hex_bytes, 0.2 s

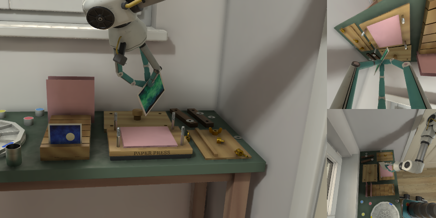R -28 208 875, 27 77 58, -80 -15 58, 0, tips 0 -6 200, 5 4 199, -5 5 200. Base. Camera 380, 2 30 95, 100 -5 0

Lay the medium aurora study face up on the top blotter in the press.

82D79983179E64A4BAFFF80080080080D80A808800800800800800800
